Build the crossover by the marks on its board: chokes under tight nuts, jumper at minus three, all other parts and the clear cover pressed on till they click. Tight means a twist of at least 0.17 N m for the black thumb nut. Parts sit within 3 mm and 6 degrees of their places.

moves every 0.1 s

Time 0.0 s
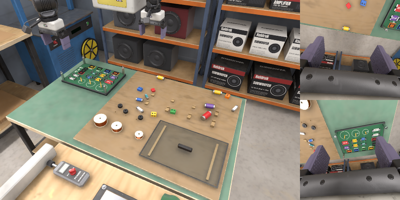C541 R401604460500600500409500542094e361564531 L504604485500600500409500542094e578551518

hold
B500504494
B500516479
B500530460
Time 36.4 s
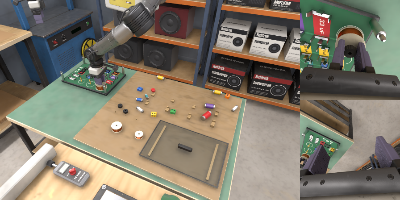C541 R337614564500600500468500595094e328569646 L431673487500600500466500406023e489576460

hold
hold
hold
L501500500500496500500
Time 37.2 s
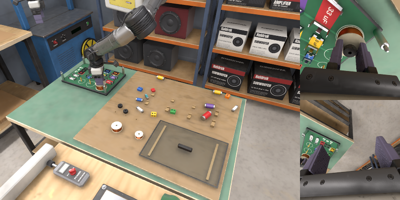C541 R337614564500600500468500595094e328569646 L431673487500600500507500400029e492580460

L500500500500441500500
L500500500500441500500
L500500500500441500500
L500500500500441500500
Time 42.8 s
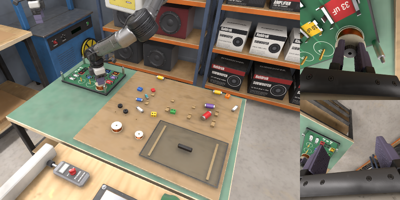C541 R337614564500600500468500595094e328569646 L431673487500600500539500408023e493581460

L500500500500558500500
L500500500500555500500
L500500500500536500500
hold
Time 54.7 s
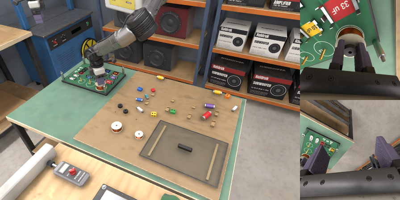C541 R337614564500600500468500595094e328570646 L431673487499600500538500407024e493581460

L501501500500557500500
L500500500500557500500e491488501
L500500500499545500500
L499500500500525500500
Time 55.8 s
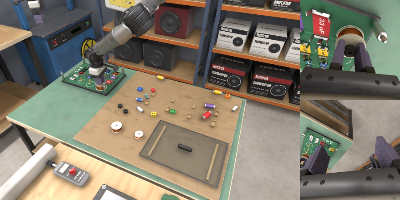C541 R337614564500600500468500595094e328569646 L431673487500600500469500405023e489577460

hold
hold
L500500500500500500500
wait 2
L500490500
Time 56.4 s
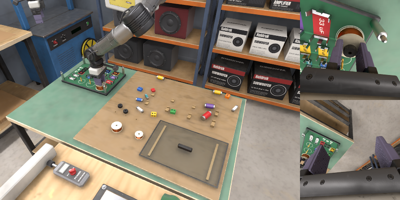C541 R337614564500600500468500595094e328569646 L431673487500600500468500405029e489576460

L501481497500499500535
L505475485500492500500
L512477470500484500500
L518483456500475500500
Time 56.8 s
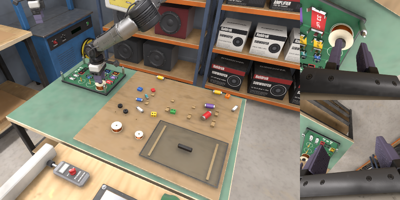C541 R337614564500600500468500595094e328569646 L433665482500600500479500402032e496571459

L521490446500468500500e535491494
Re500499500 L523496442500464500500e535500496
Re499499500 L523498441500464500500e536510498
L524500441500464499500
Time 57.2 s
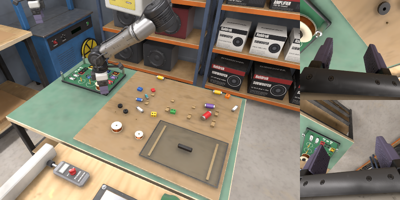C541 R337614564500600500468500595094e328569646 L444662456500600500533500405064e511571457

L524501441500464500500
L522500441499464500500
L523502441499464500500
L523504442500465500500e505506501
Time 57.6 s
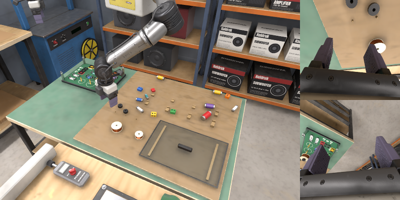C541 R337614564500600500468500595094e328569646 L453662432500600500575500434064e519574457

L523508443500465500500e499510501
L519514450499468500500e492515501
L515521460499472500500e488520502
L510524475499478500500e486519502
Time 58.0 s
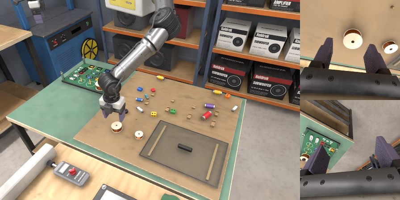C541 R337614564500600500468500595094e328569646 L461669413500600500596500472064e516580458

L504522487499484500500
L501514496499492500500
hold
L500500500
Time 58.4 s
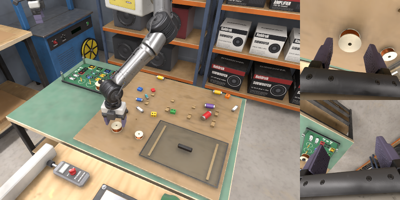C541 R337614564500600500468500595094e328569646 L462674411500600500598500483064e513584458

hold
hold
hold
L500501500500497500500
L500502500501493500500
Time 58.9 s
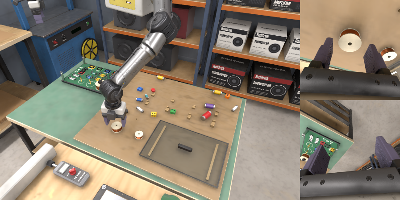C541 R337614564500600500468500595094e328569646 L462674411500600499599500485064e513584458

L499503500501490500500
L499504500500487500500
L499506500500486500500
L500509501500486500500
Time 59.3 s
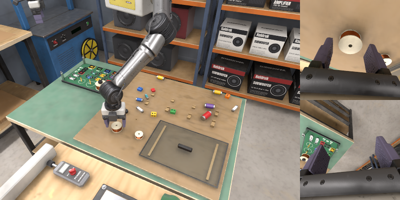C541 R337614564500600500468500595094e328569646 L462676411500600500600500503064e512586459

L500511501
L500512500500497500500
L500510500
L500507500
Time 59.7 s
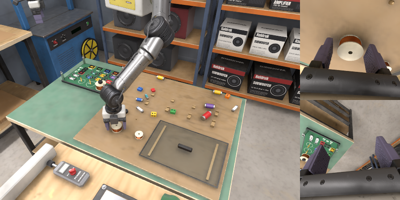C541 R337614564500600500468500595094e328569646 L462680411500600500600500508064e510589459

L500503500
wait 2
L500500500500500500460
L500500500500500500460
L500500500500500500460
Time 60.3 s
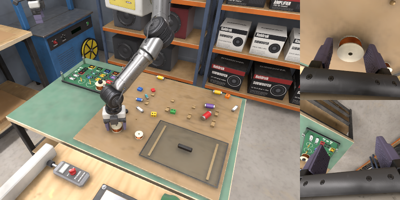C541 R337614564500600500468500595094e328569646 L462681411500600500600500508064e510590459

hold
L500500500500500500460
L500500500500500500460
L500500500500500500490
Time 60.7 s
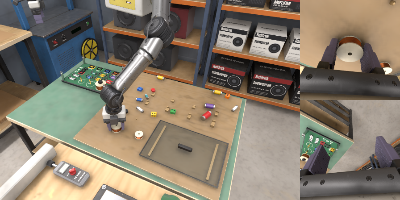C541 R337614564500600500468500595094e328569646 L462681411500600500600500508047e510590459

L500500500500500500490
L500500500500500500490
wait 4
L500491501
L498480503500499500500e507482496
L494468509500494500500e510472494
L488463519500487500500
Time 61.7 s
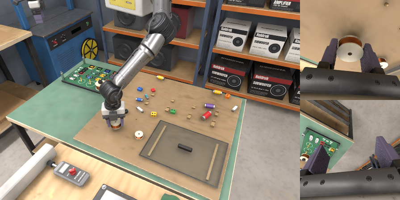C541 R337614564500600500468500595094e328569646 L461674413500600500599500512047e513584458

L481467534501478500500
L475475546501471500500
L470485553501467500500
L469492555500466500500
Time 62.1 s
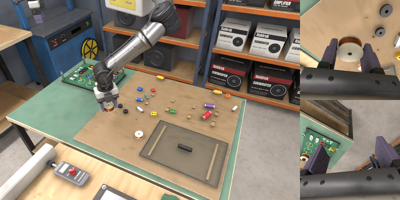C541 R337614564500600500468500595094e328569646 L451663429500600500588500547047e515574457

L469498556500466500500
L468499556501466500500
L468500556501466500500
L468499556501466500500
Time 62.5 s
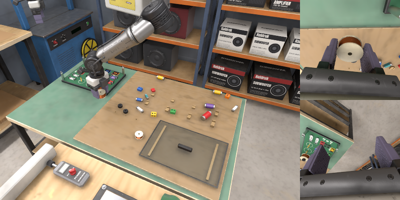C541 R337614564500600500468500595094e328569646 L438663452500600500556500583047e507572457

L469500556500466500500
L469500555500466500500
L469500555500466500500e465504507
L470500554501466501500e463505509
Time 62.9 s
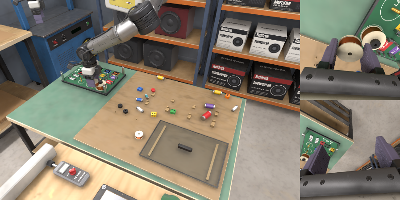C541 R337614564500600500468500595094e328569646 L425663475500600500512500599047e493574459

L472502550501469501500
L476505544500473500500
L482507532500478500500
L488508521500484500500
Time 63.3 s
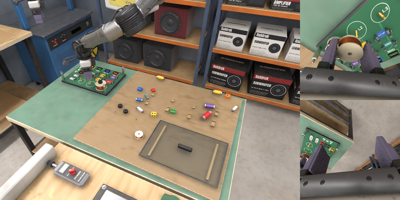C541 R337614564500600500468500595094e328569646 L415665493500600500473500596047e480578463

L495506510
L498502504500497500500
hold
hold
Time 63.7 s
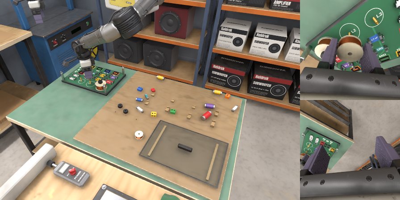C541 R337614564500600500468500595094e328569646 L414666495500600500466500594047e478580464

hold
L500503499
L500506499
L500508500
L500508500
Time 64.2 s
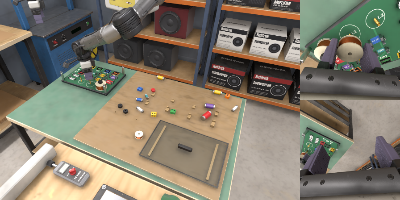C541 R337614564500600500468500595094e328569646 L414669495500600500466500594047e478582465

L500508500
L500507500
L500504500
hold
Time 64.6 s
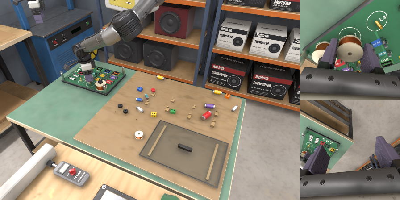C541 R337614564500600500468500595094e328569646 L414671495500600500466500594047e478584465

hold
L500505500e498500501
L500510500e498505502
L500514500e497508503
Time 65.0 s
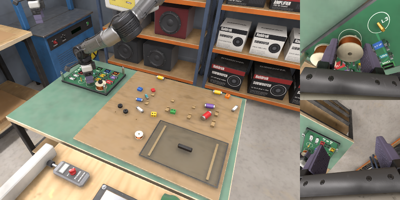C541 R337614564500600500468500595094e328569646 L414674495500600500466500594047e477585466

L500514500e497508503
L500511500
L500508500
L500504499
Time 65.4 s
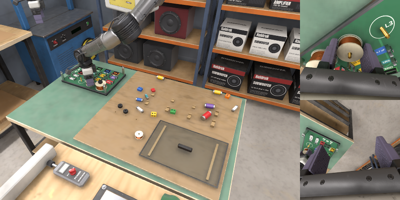C541 R337614564500600500468500595094e328569646 L414679495500600500466500594047e476588467

hold
hold
L500501500500500500510
L500501500500500500507
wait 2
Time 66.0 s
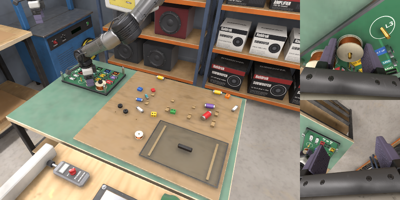C541 R337614564500600500468500595094e328569646 L414679495500600500466500594055e476588467

hold
hold
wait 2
L500491500
L501480499500500500486
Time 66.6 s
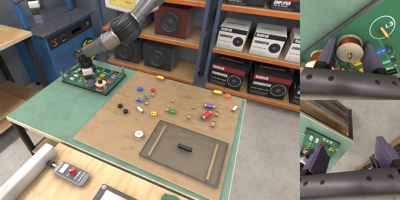C541 R337614564500600500468500595094e328569646 L414678495500600500466500594054e476587467

L503467495500499500500
L508461491500496500500
L519462480500487500500e527471486
L530470468501479500500
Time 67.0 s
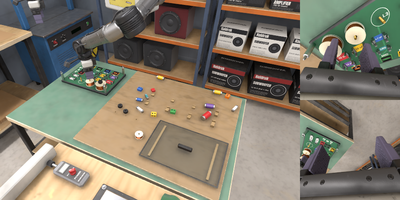C541 R337614564500600500468500595094e328569646 L416665493500600500462500593046e483578462

L539482459501476500500
L542493456500475500500
L543500456500475499500e548494492
L542501456500475499500
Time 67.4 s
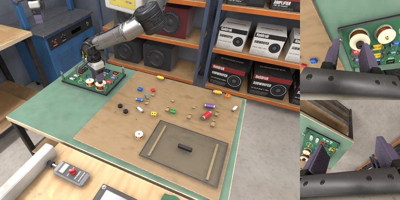C541 R337614564500600500468500595094e328569646 L434659474500600500430500571040e504573458

L542500455500475500500
L542500455500475500500
L542500455500475500500e542497502
L542501455500475500500
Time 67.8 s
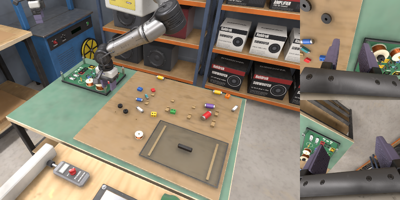C541 R337614564500600500468500595094e328569646 L452659456500600500409500542040e523573458

L541507456500475500500
L539517460500476499500
L529528470499478499500
L519535480499480500500e500514501
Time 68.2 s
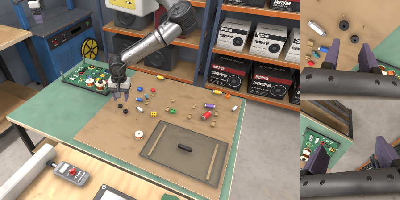C541 R337614564500600500468500595094e328569646 L467665440500600500400500509040e533576460

L510534490500484500500
L504526496500489500500
L500514500
L499505500499498500500
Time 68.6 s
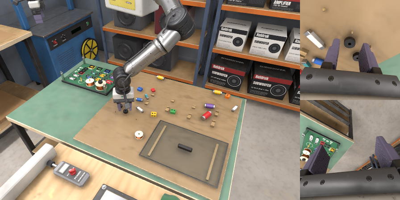C541 R337614564500600500468500595094e328569646 L470676437500600500400500492040e531581460

hold
hold
hold
L501504500
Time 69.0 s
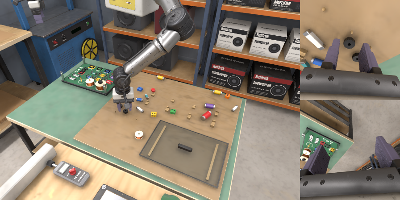C541 R337614564500600500468500595094e328569646 L469676437500600500400500491040e531581459

L501508501
L501511501
L500512501
L500511500
